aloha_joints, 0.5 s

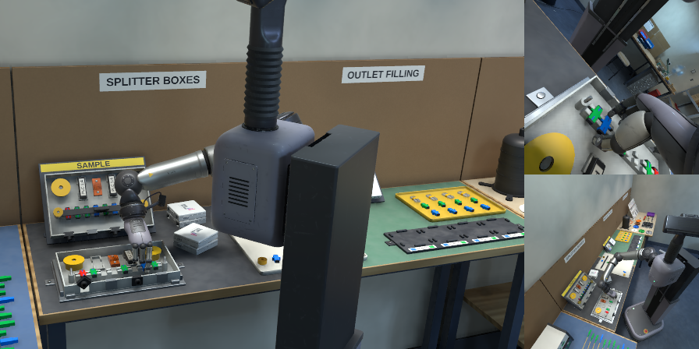R joints 56 45 102 88 104 83 78, 393 -115 32, -2 -1 -100, -75 67 0, 24, tips 13 14 105, 13 64 105, 5 37 56, -8 35 50. Torso joints 834. Base. Camera -486 1126 857, 40 -85 -36, -89 -44 6
[0.975, 0.791, 1.772, 1.529, 1.811, 1.451, 1.361, 0.30, 0.013, 0.014, 0.105, 0.013, 0.064, 0.105, 0.005, 0.037, 0.056, -0.008, 0.035, 0.050, 0.834, 0.000, 0.000, 0.000]

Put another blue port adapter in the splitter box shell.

[0.993, 1.008, 1.843, 1.788, 1.877, 1.497, 1.452, 0.35, 0.013, 0.010, 0.105, 0.013, 0.069, 0.105, 0.005, 0.036, 0.062, -0.008, 0.034, 0.055, 0.834, 0.000, 0.000, 0.000]
